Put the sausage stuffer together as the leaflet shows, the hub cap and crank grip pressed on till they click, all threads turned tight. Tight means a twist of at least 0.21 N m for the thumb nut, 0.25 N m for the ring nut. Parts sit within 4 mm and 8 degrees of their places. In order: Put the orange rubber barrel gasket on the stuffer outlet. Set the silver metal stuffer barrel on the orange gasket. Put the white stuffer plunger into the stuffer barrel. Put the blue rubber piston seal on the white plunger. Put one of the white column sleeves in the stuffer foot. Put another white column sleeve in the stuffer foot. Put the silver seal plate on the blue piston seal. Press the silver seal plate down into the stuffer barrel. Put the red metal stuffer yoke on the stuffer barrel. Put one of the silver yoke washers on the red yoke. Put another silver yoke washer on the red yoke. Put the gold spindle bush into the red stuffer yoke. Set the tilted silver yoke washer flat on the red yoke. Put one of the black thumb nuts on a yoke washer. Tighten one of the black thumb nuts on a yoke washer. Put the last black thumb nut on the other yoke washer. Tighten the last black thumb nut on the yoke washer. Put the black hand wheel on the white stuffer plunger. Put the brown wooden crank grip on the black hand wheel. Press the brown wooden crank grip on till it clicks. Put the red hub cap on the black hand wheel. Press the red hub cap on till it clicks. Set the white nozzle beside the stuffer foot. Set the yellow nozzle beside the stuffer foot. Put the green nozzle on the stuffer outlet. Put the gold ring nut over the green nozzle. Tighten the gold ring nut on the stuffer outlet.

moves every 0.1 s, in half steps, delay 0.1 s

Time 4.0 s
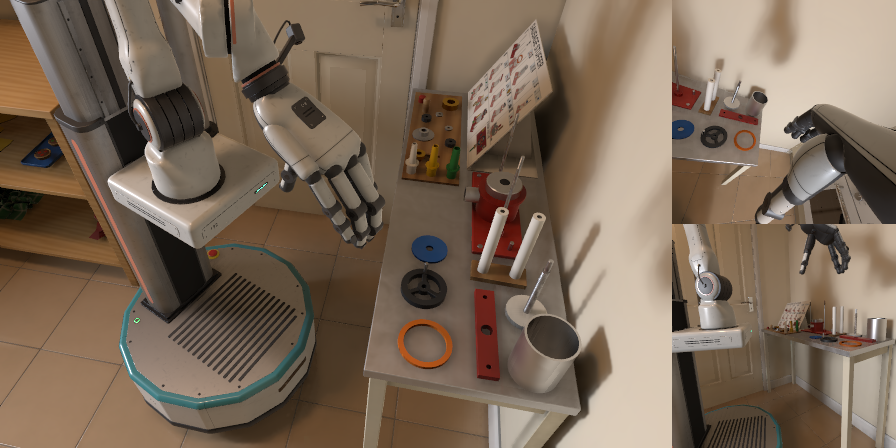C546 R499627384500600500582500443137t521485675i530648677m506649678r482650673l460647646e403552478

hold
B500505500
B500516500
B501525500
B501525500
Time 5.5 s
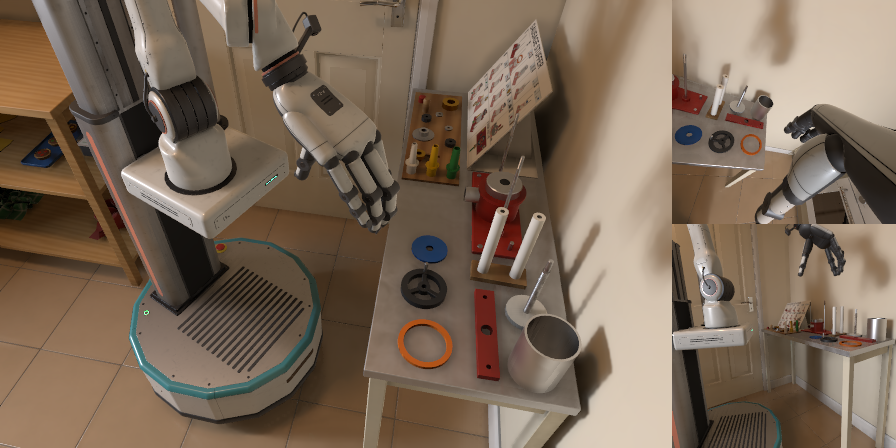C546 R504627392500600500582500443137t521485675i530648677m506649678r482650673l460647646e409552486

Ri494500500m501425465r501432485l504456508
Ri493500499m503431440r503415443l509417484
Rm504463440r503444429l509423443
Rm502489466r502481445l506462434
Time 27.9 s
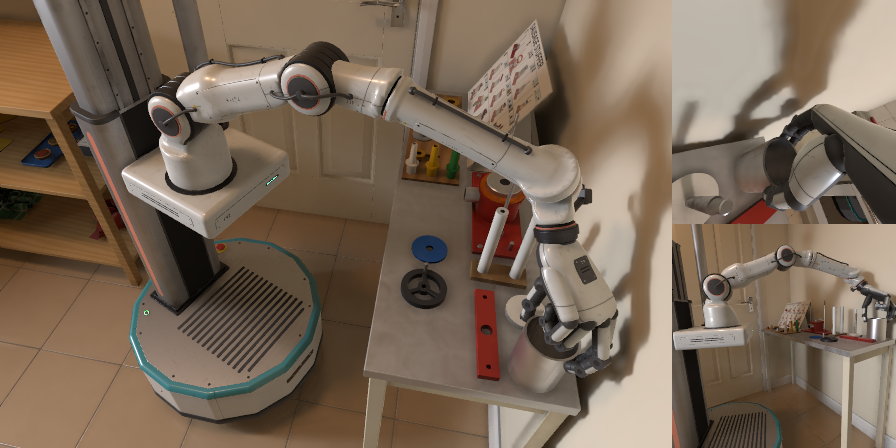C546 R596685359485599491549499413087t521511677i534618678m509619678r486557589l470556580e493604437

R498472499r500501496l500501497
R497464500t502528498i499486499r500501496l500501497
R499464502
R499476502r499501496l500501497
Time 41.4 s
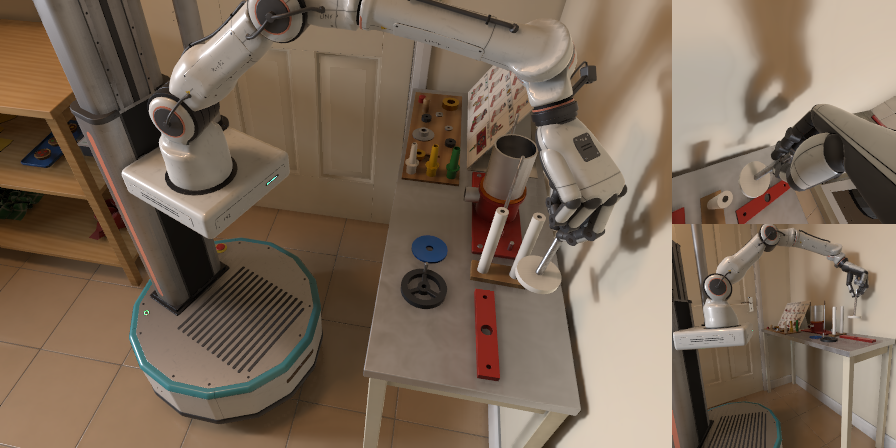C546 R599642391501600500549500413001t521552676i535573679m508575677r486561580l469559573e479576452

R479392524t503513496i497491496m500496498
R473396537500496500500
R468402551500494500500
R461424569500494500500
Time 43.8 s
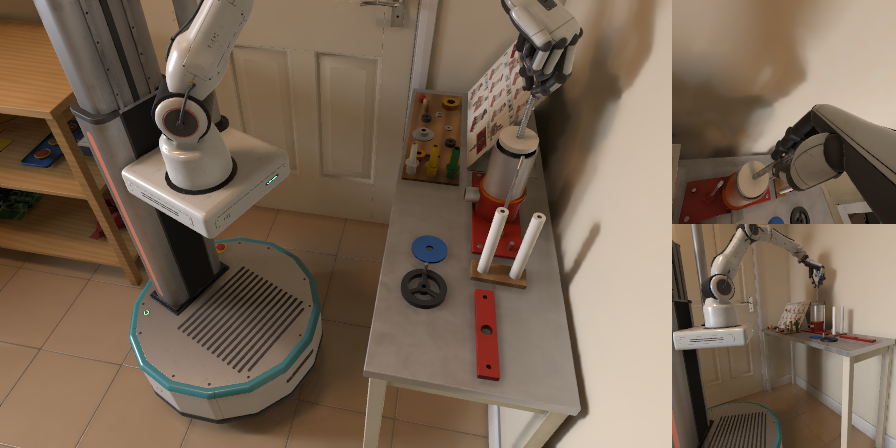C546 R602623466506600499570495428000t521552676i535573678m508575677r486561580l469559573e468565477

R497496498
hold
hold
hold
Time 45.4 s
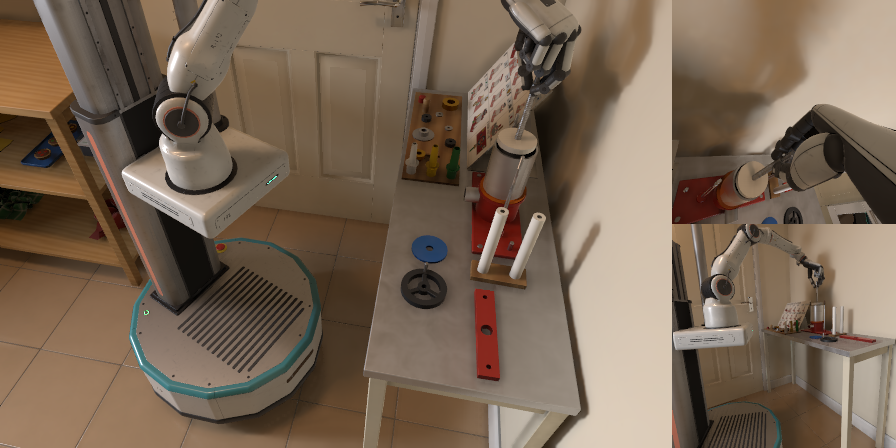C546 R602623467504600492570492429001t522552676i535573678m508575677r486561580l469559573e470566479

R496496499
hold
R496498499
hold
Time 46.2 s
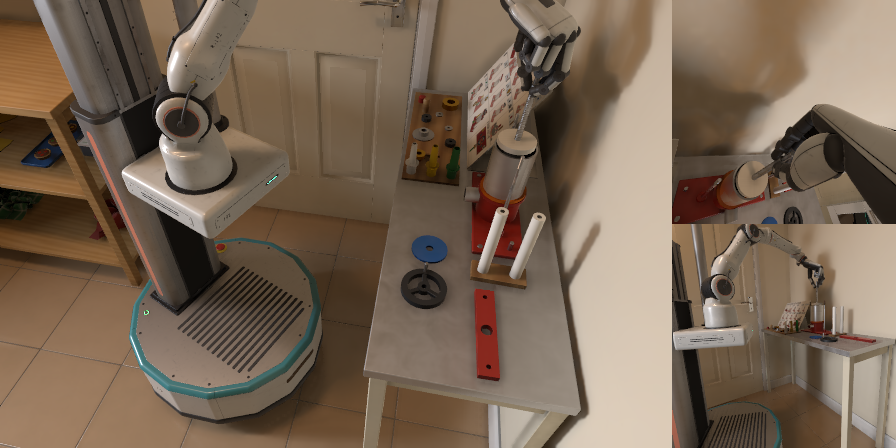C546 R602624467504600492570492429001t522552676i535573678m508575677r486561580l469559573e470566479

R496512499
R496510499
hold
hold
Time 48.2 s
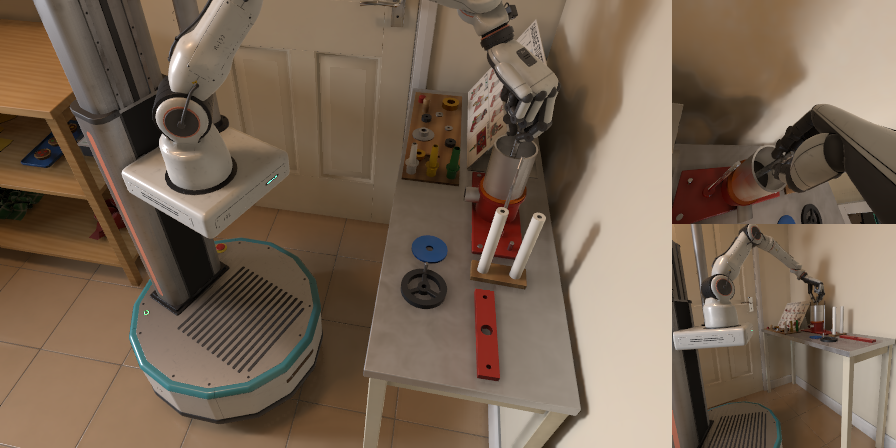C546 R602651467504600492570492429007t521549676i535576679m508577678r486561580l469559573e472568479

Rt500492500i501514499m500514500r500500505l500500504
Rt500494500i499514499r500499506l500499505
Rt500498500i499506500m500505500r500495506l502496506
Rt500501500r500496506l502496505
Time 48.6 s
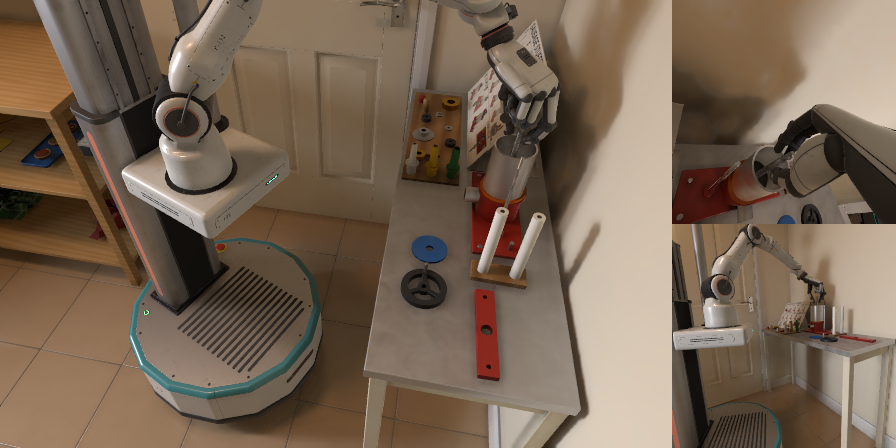C546 R602651467504600492570492429027t521542676i534591678m508591678r486558586l469557578e472568479

Rr500499507l501498504
Rm501499500l500501504
Rr500500503l500500502
Rr500500501l500500502
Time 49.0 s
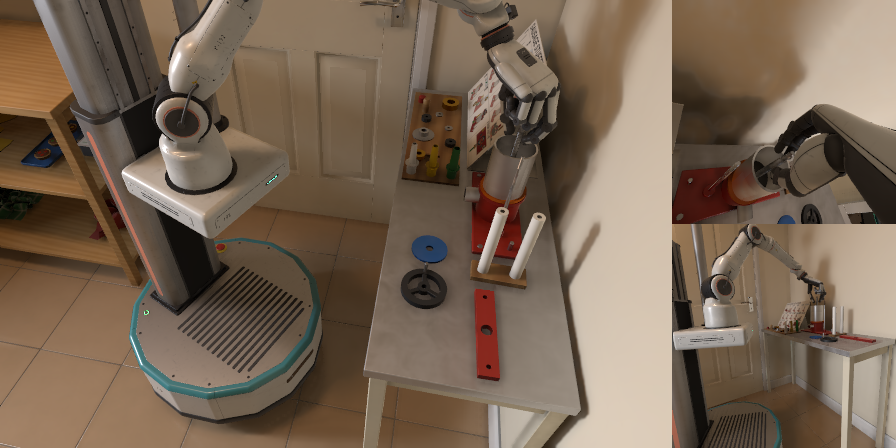C546 R602651467504600492570492429025t521544676i534590678m509589677r486557593l470556584e472568479

R498492499
R498468499
R496444499
R496432499
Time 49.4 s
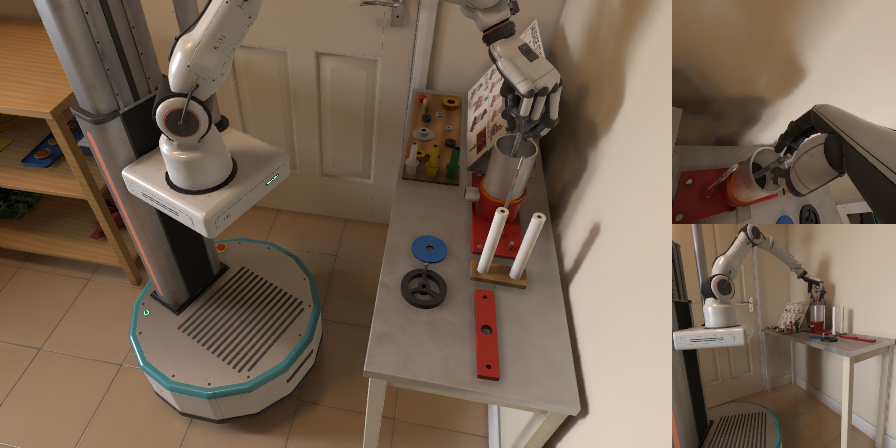C546 R602645467504600492570492429025t521544676i534589678m509589677r486557594l470555585e471567479

R497440500
R498462499
hold
hold
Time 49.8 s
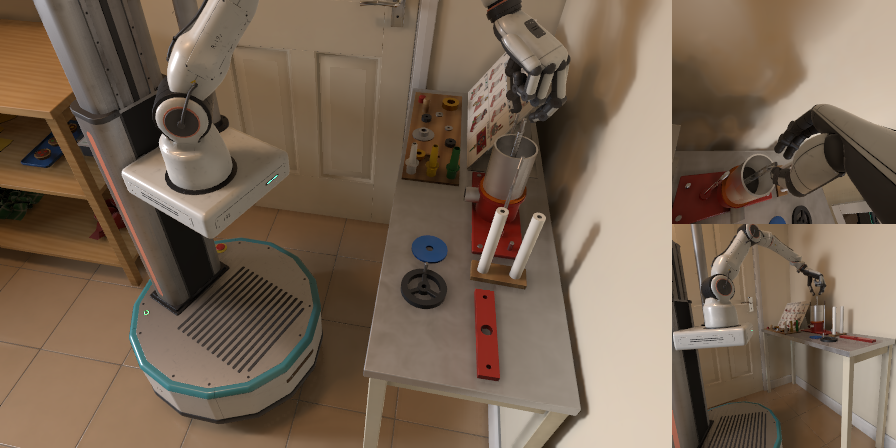C546 R602637467504600492570492429025t521544676i534589678m509589677r486557594l470555585e470566479

R497498500
hold
Rt500494502i500508503m499495497
Rt500476504i497528504m498479480
Rt500458502i495543501m498475456
Rt500452497i491544496m500482442
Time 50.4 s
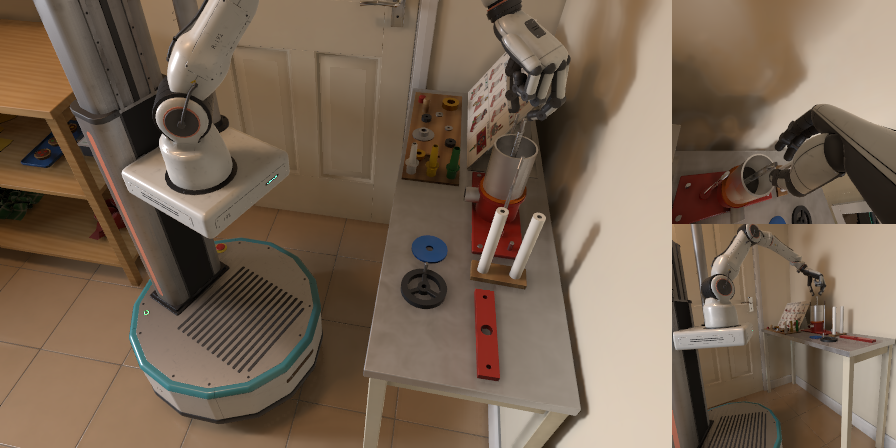C546 R602637467504600492570492429043t521527680i532610682m508573662r486557594l470555585e470566479

Rt500466495i492530494m501495460
Ri493513496m501499481
Rm501499492
Rm501500493
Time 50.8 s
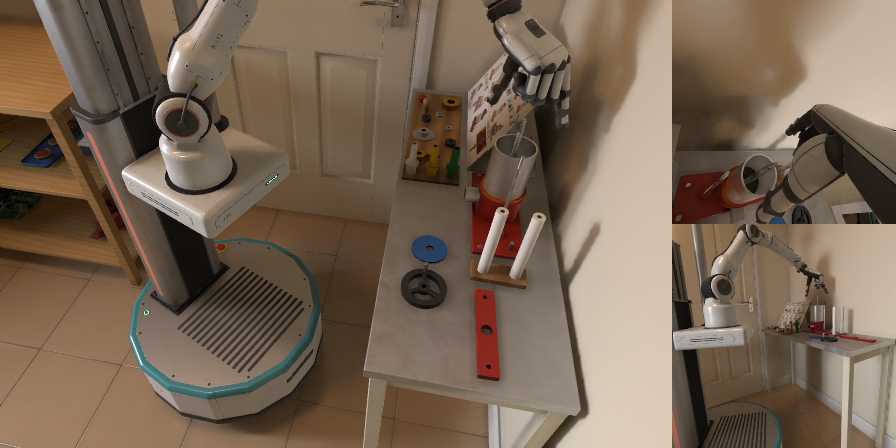C546 R602637467504600492570492429098t521485676i522647677m508561611r486557594l470555585e470566479

R494496495500498500500t500502501i499497501
R482486478504488501500t501508501i500491501
R462476457508476499500t500512501i500488501
R441476439511468499500t500513501i500489500
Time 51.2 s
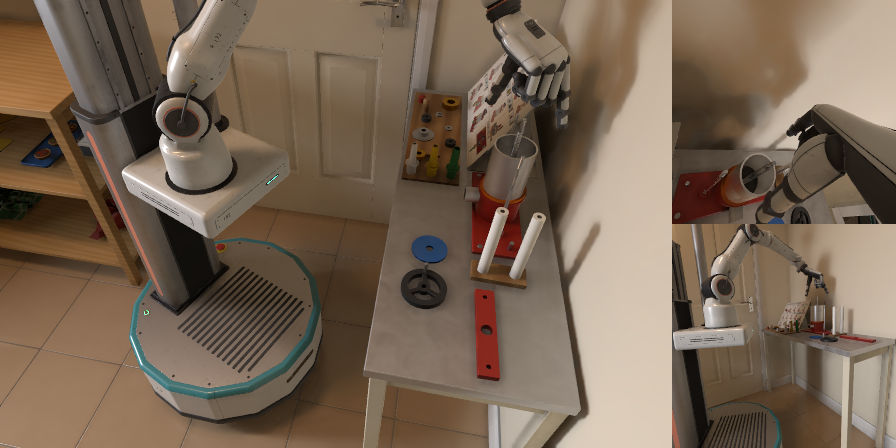C546 R600636464503600494574493433090t521489676i521640678m509562605r486557594l470555585e465562476

R424488428513466500500i500488500
R418506430514464501500t500504500i500487500
R413520439514464501500i500488500
R416534452513468500500t500501498i500488500
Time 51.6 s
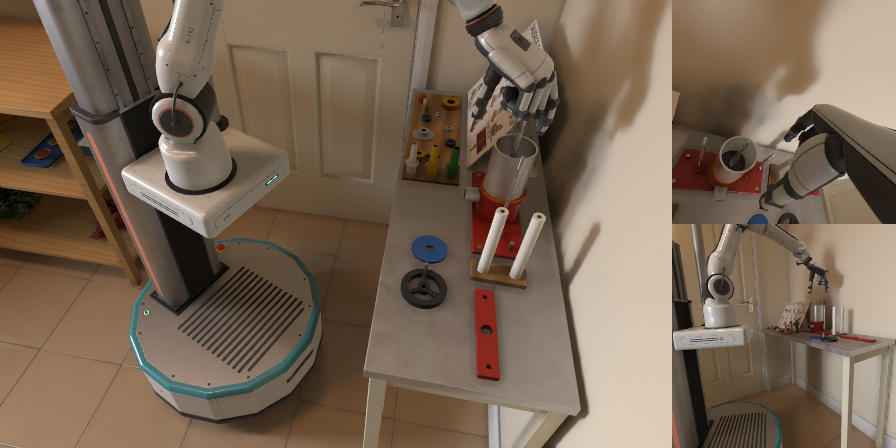C546 R587635452504600502588498452071t521502679i521625678m509562605r486557594l470555585e451556470

R420544462513470500500t500508500i500494500
R429554470512470501500t500512500i500495499
R437558473510472500500t500511500i500496497
R442570477512470501500t500511500
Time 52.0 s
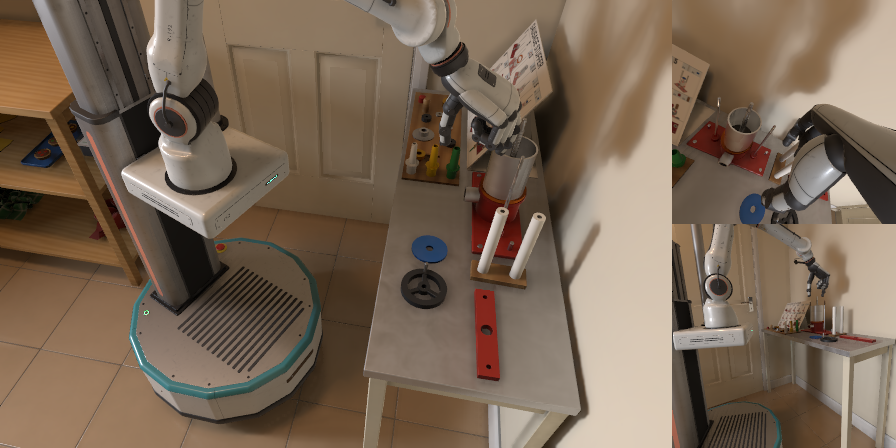C546 R569646443502599512597501477056t521510677i521613677m509562605r486557594l470555585e439553466

R449576480512470501500t500509498
R459590481510470503500t500508500i500491499m500500499r500500499l501500499
R469600481510472503500t500500501i500501500m499500500r499500500l501500500
R481606482510474500500t500500499m500500501
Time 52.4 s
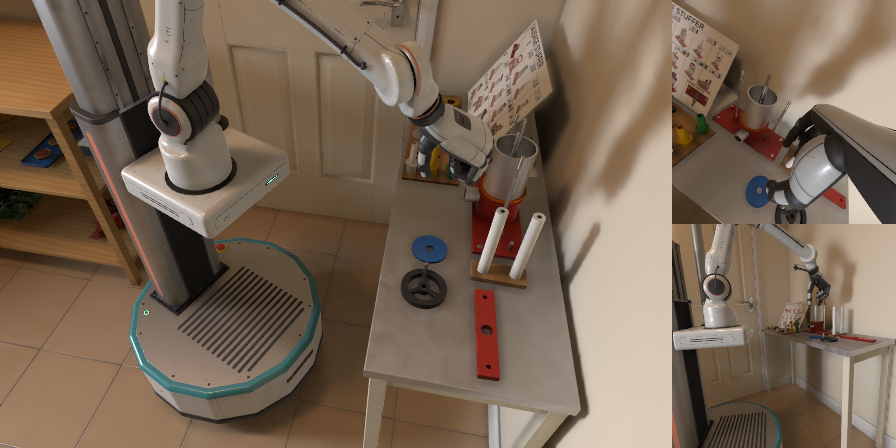C546 R559664439497598519600503499042t521521676i521606675m509562605r486557593l470555584e446555460

R490608487508478499500t497501498m500500501r500500501
R495610491507482501500
R499606492504486501500
R497596495503492500500
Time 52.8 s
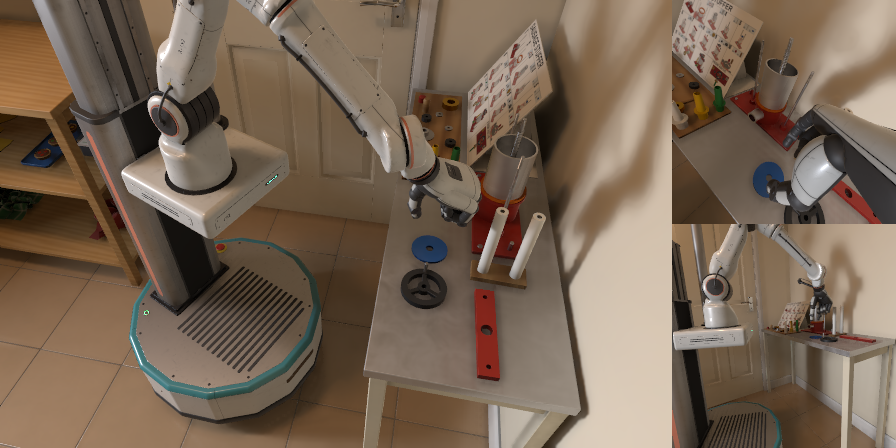C546 R557688436492597524599504515044t519522675i521612675m509562606r486557594l470555585e461564449

R497582498
R497546500
R497516500
hold
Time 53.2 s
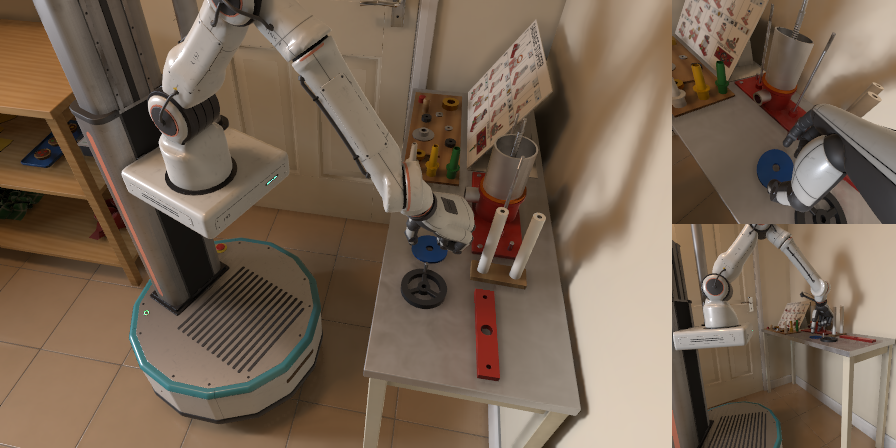C546 R557703436492596526598504518044t519522675i521612675m509562606r486557594l470555585e467568445

R500496500498500499500
hold
hold
hold
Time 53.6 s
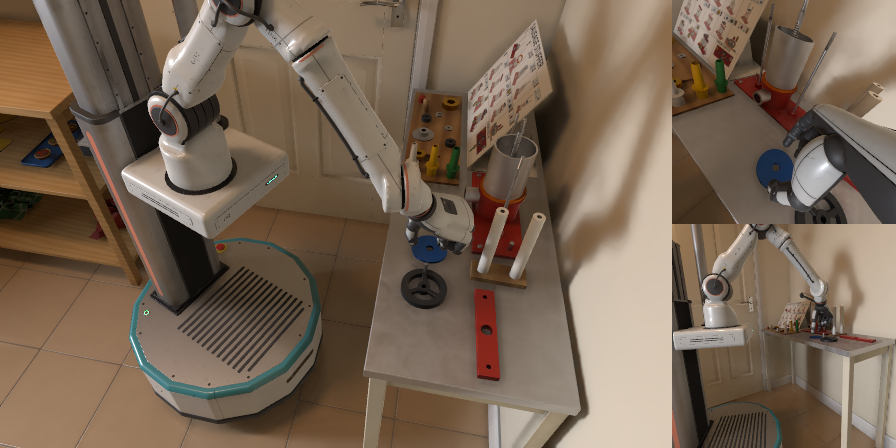C546 R557703435492597525598503518044t519522675i521612675m509562606r486557594l470555585e467568446

R499498502
hold
R499498502
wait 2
R498512499
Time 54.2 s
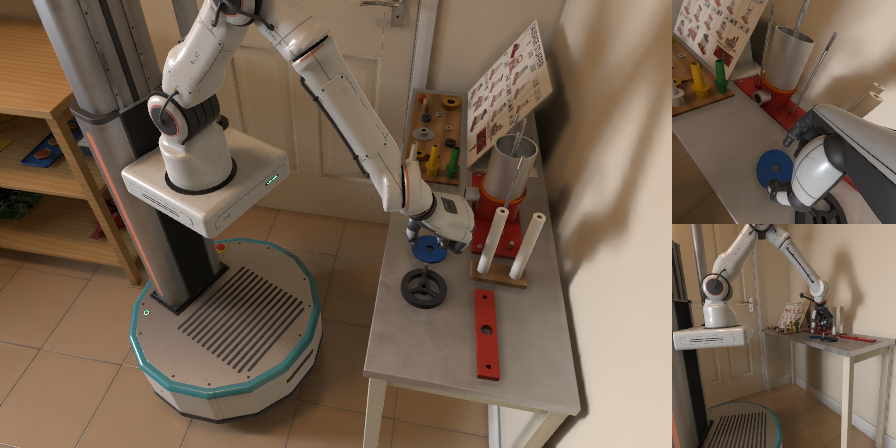C546 R557703436492597525598503518044t519522675i521612675m509562606r486557594l470555585e467568446

R498524499
R498528499
R497522498
R497516500
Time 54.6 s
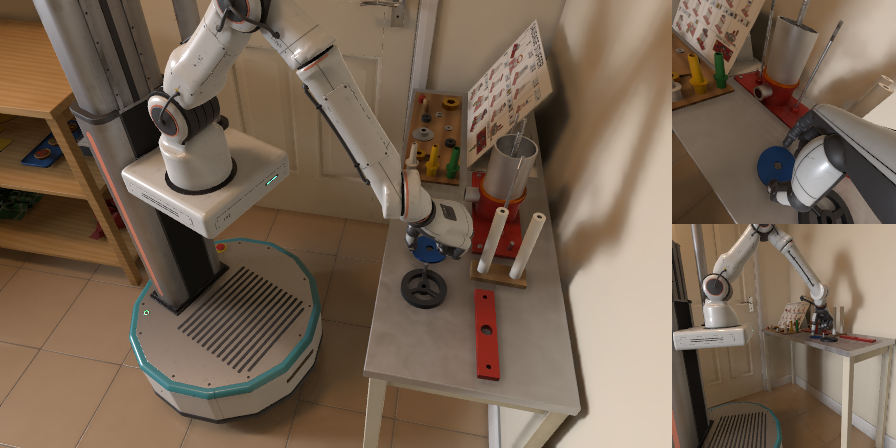C546 R557708435492597525598503518044t519522675i521612675m509562606r486557594l470555585e469571444

R497512500
R497506500
Rt503500498i500499499
R497502500t503504493
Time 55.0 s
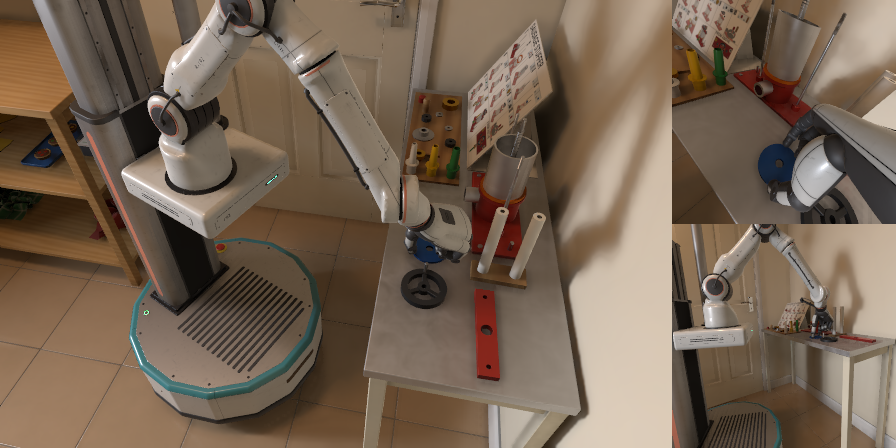C546 R557710435492597525598503518044t519522675i522612675m509562606r486557594l470555585e470572443

R497504500t503509485
R497504500t502508492i500497500r500500499
Rt500505506i500493500m500500497r500500497l500501498
Rt499501512i500491500m500499495r500500496l500500496
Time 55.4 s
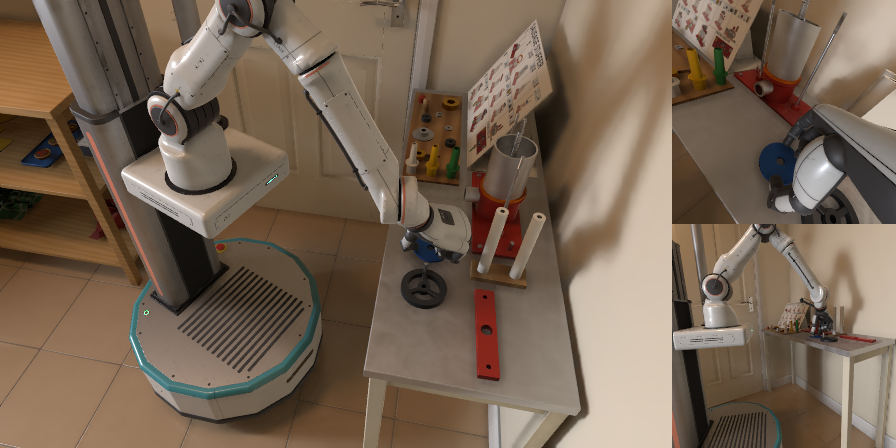C546 R557710435493597525598503518040t522526668i522612674m509562605r486557593l470556584e470572443

Rt500503504i501489491r500500496l501500496
Rt500505494m500500495r500500496l501501496
Rt499505493i500493493r500501496
R496500502t499507495m500500496r500501497l500501497
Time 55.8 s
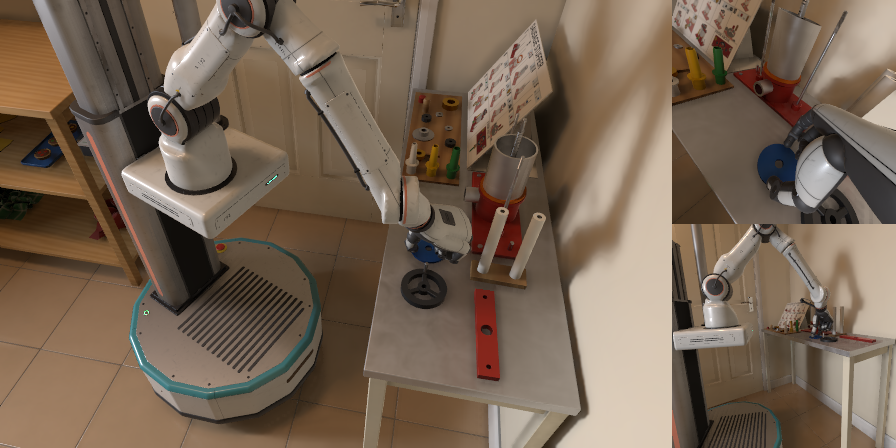C546 R557711435492597525598503518038t523525670i522608667m509561598r486557587l470557579e471572443

R497492500t499508497i501492498m500501496r500501497l500501497
R500486500t499508497i501490498m500501496r499501497l500501497
R498478499
R497470500t501511498i502490498m500501497r500501497l500501498
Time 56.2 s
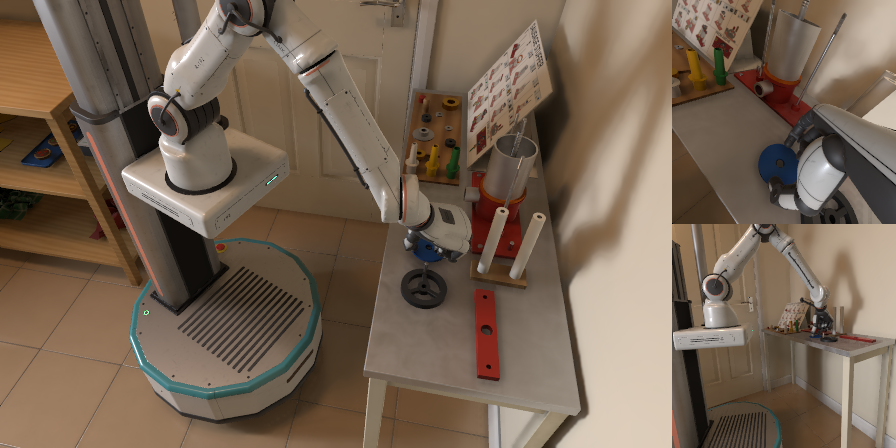C546 R557708435492597525598503518039t521525668i521607667m509562594r486558584l469558575e469571444

R497466500
R499478502t501512498m500501497r500501497l500501498
R500492500
Ri501490498m500501498r499502498
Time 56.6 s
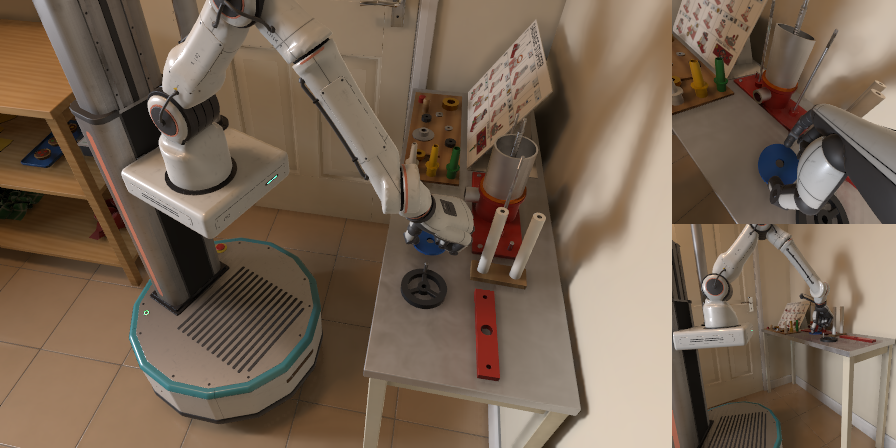C546 R557704436492597525598503518039t522525668i522607667m509564590r486559581l469559573e467569445

hold
hold
hold
R497460500
R499420502
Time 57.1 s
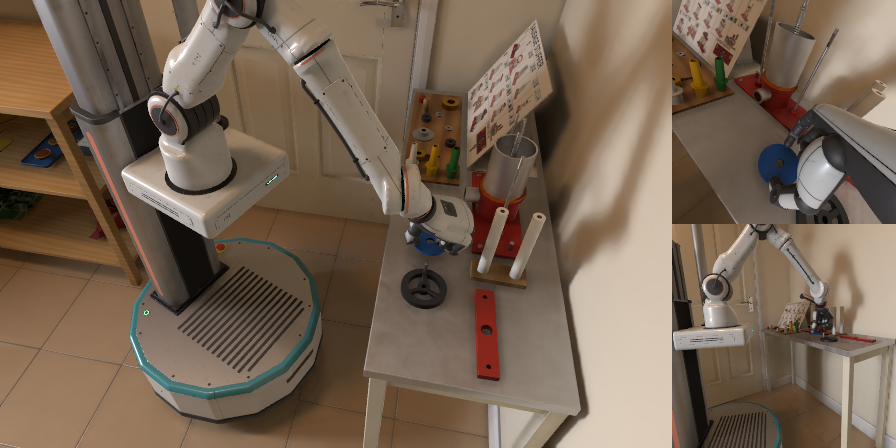C546 R557702436492597525598503518040t522525668i522607667m509564589r485561580l469559573e466568446

R502394501
R503394505
R508392506
R513390510
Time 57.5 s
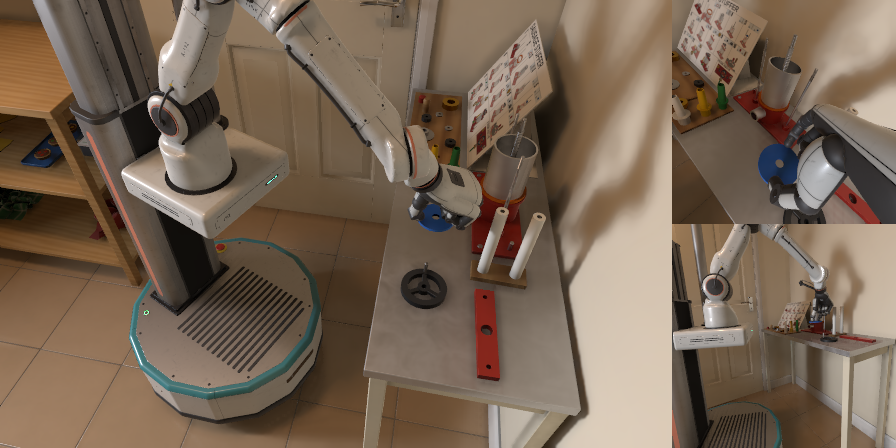C546 R558679436493597524598503517039t522525668i522607667m509564589r485561580l469559573e456560452

R516392515502498501500
R524398521
R536404528502496501500
R549412538502492501500
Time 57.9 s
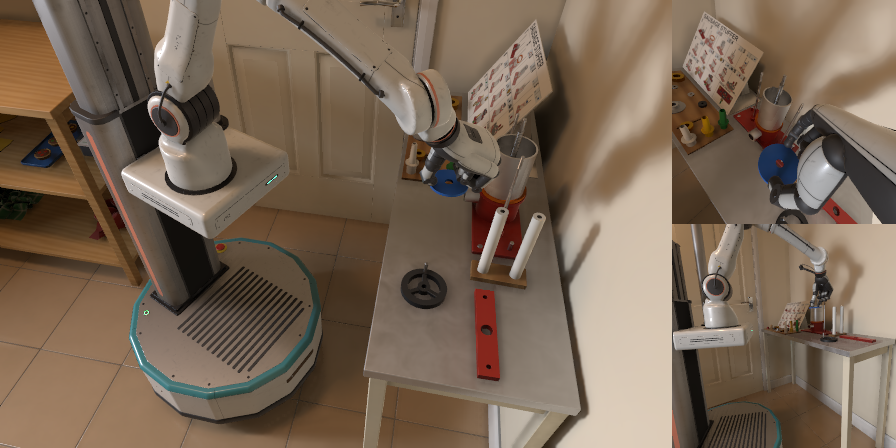C546 R564657441492597525598503519039t522525668i522607667m509564589r485561580l469559573e451557457

R559424544502488501500
R567432548503486500500
R571434549503486500500
R570436547503486500500
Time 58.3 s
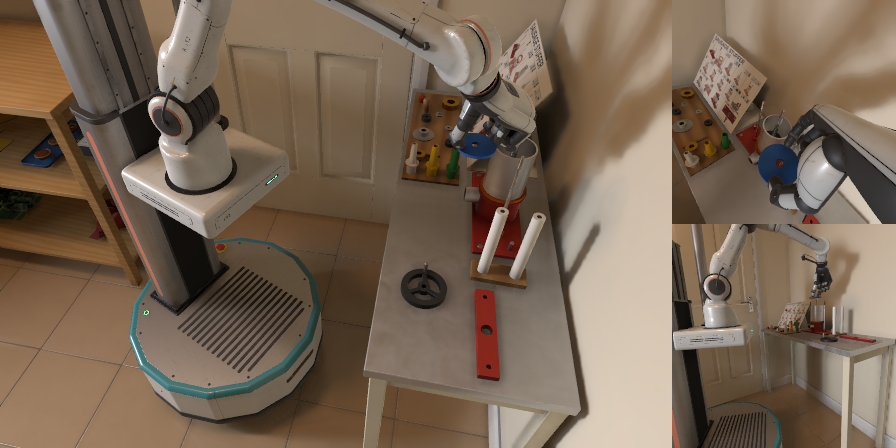C546 R578642451489596524596504528039t522525668i522607667m509564589r485561580l469559573e460561457

R575442547501484498500
R578452546502484497500
R581474546504486498500
R573496543502490497500
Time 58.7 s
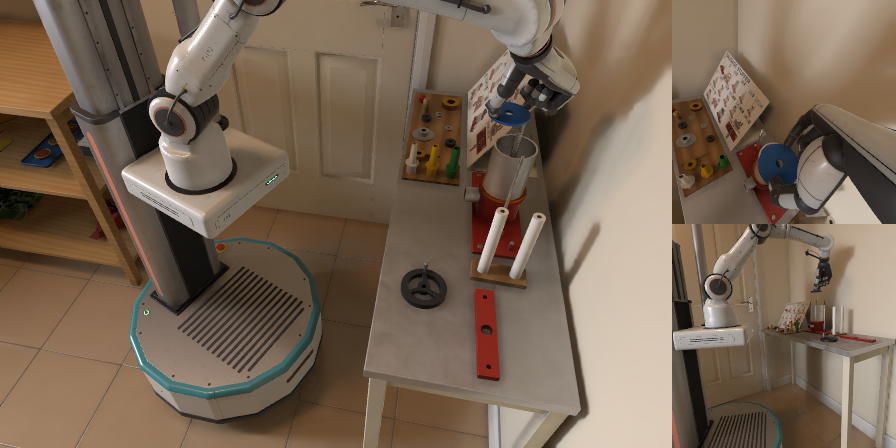C546 R596632462485596524592504540039t522525668i522607667m509564589r485561580l469559573e477573457

R552522528502494497500
R528536517t502511498r500501499l500500499
R509526502
R500506500
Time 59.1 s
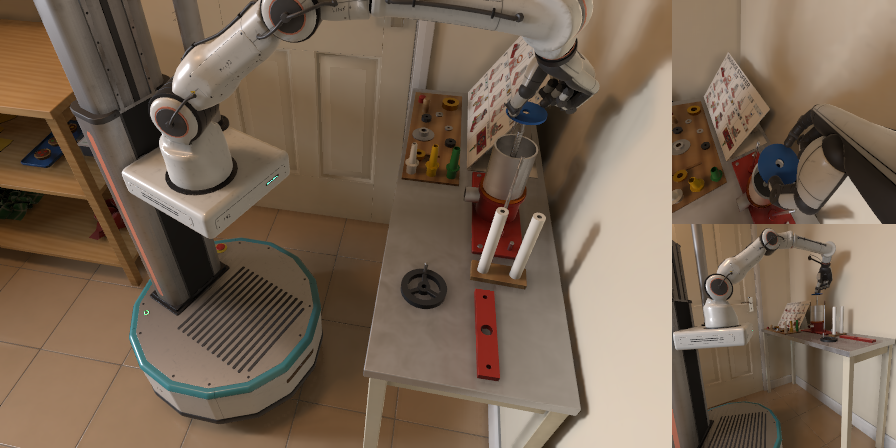C546 R604638466485596524590504543039t523525668i522607667m509564589r486561579l468559572e485580457

hold
hold
hold
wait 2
R494498498
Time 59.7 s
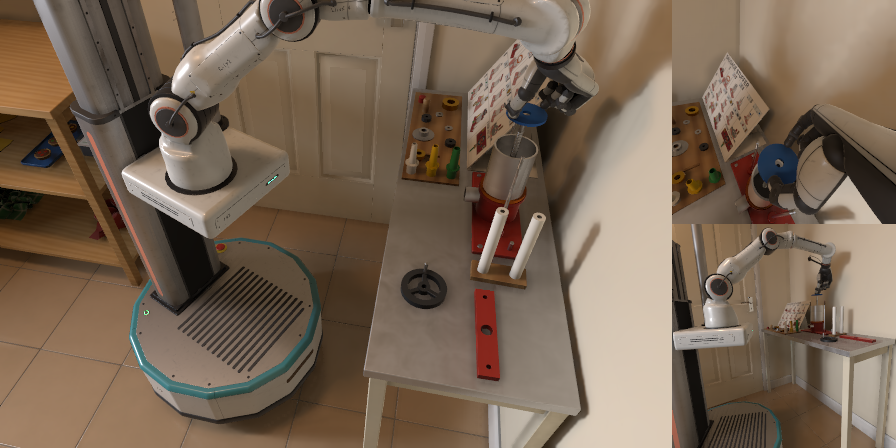C546 R604638466486596524591503542039t523525668i522607667m509564589r486561579l468559572e484579457

hold
hold
hold
R498498499502500501500
R500502497502500504500
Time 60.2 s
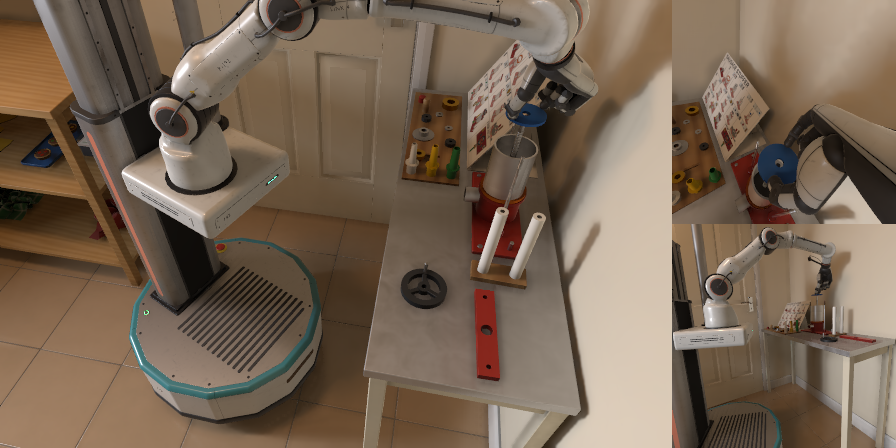C546 R603638466486596525591503542039t523525668i522607667m509564589r486561579l468559572e484579457

R500522497
R498540499
R497542500
R497532500
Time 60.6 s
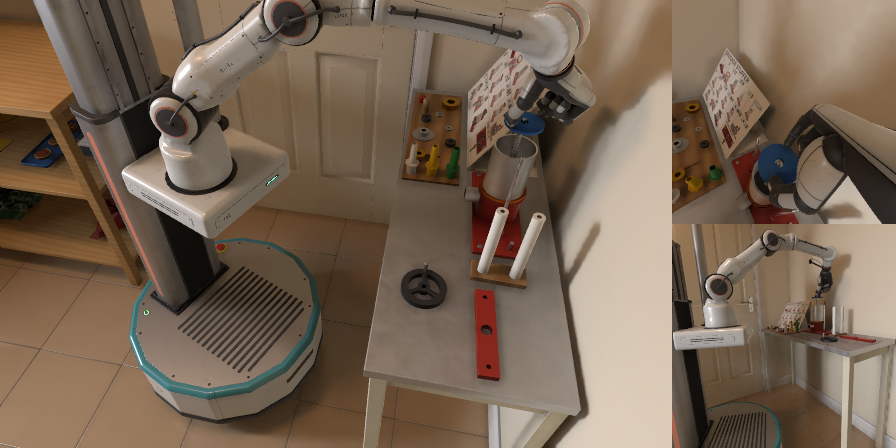C546 R604645466484595525591504542039t523525668i522607667m509564589r486561579l468559572e485581456

R496522499
R496518499
R497514500
hold
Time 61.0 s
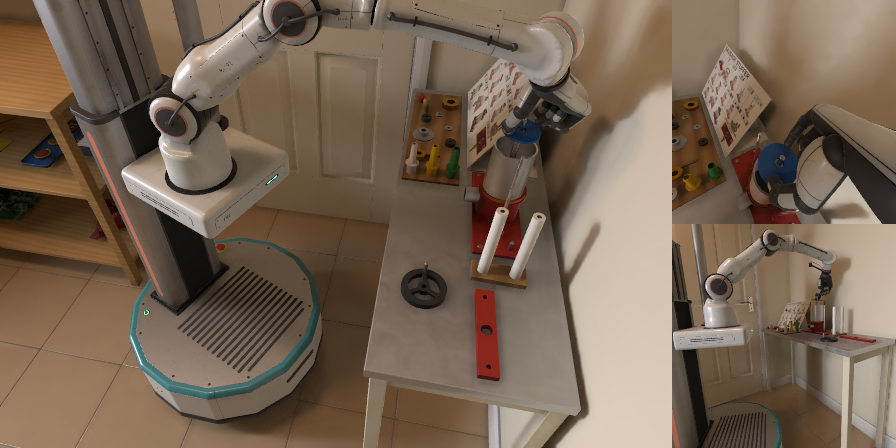C546 R604648466484596525591504542039t524525668i522606666m509564589r486561579l468559572e485581456

R497508500t499511498l501500500
hold
R496510499
R497520498
R498530499
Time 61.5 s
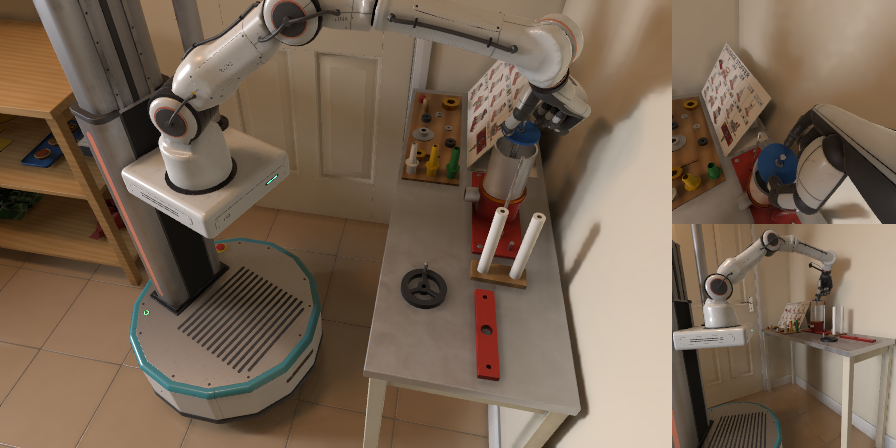C546 R604650466484595525591504542040t524525668i522606666m509564589r486561579l469559572e486581456

R498536499
R497534498
R496532499
R496528499
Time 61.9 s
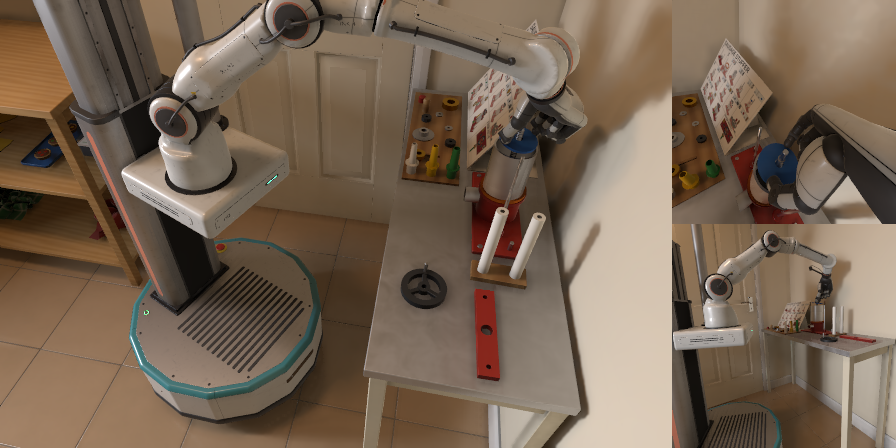C546 R604655466484595525591504542040t524524668i522606666m509564589r486561579l469559572e486582456

R496516499500500500500t497511498
R496502499t498509499i500494499
R498492499t499503500i500498500
R498488499t501499501i500500501
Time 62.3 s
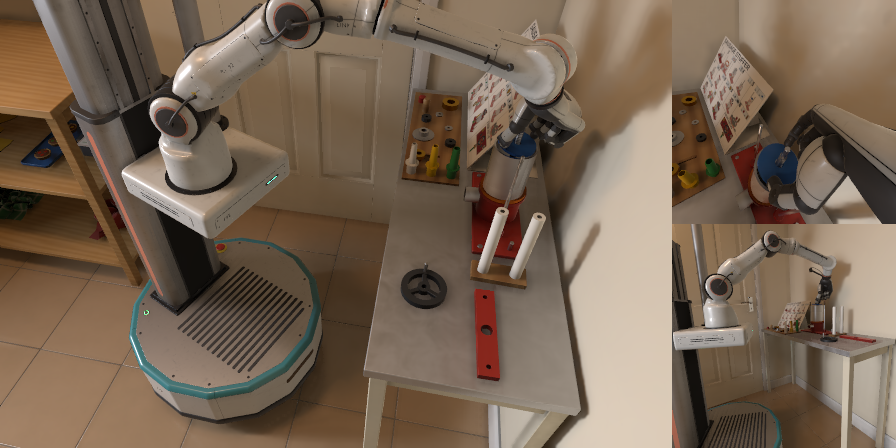C546 R604656466484595525591504542040t523524669i522606667m509564589r486561579l469559572e486582456

Rt501498503i500501503
R496492499t501498504i500502504
Rt500497506i500506510m500499504r500499502l500499502
Rt498492505i500510508m500499508r501495505l502496504
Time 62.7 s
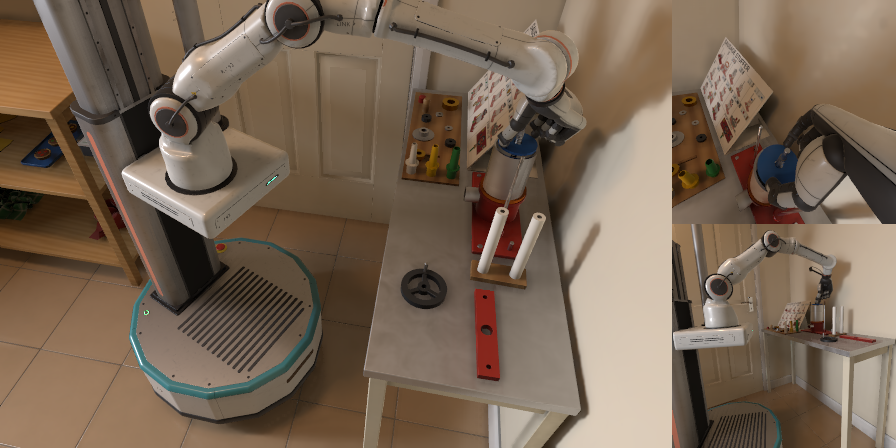C546 R604655466484595525591504542045t524521673i522610673m509564590r486561580l468559572e486582456

Rt494488503i500514505m500499508r500499507l501499506
Rt495483501i500514501m500500508r500499505l501499504
Rt504489500i500508500m500499507r499502506l501499507
R497496500t503496500m500499506
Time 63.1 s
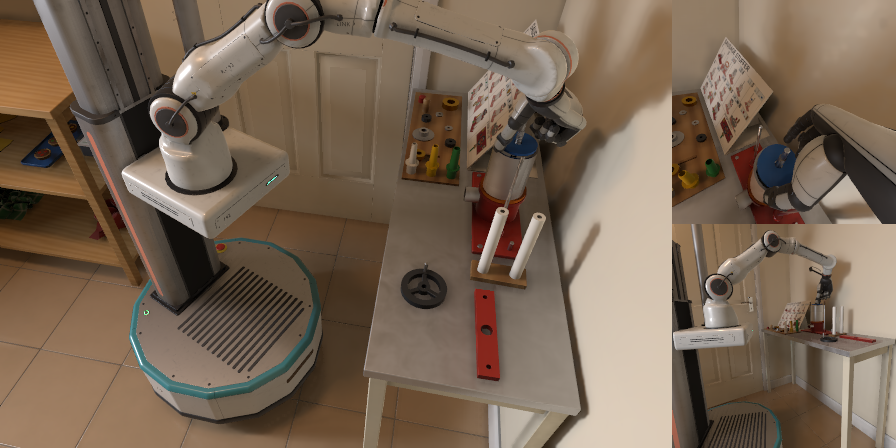C546 R604655466484595525591504542069t520505677i522627678m509563601r486559588l470556580e486582456

R497480500t501501500m500499504r500500503l500499505
R497460500r500499502l500500502
R497442500r500499502
R497432500r500499502
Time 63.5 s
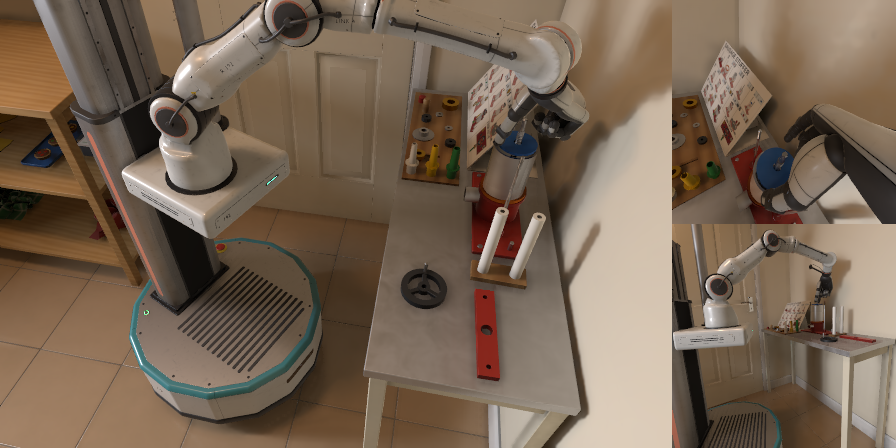C546 R604648466484595525591504542068t522505677i522627678m509562605r486558592l469555584e485581456

R497436498
R497448498r500499502
R497470500r500499501
R497488500
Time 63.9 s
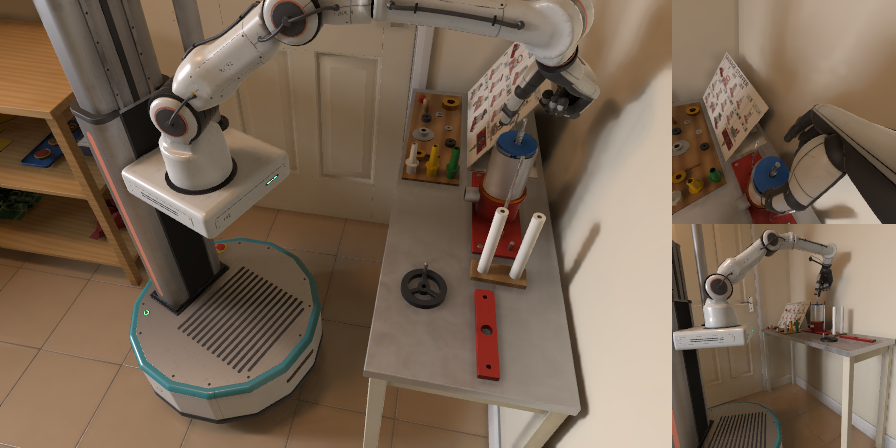C546 R604637466484596525591504542068t522505677i522627678m509562605r486557594l469555584e485581456

R497498500
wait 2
Rt500499500i501503500m500500503
Rt500493500i504509501m499503524
Rt500485500i508512501m498531557
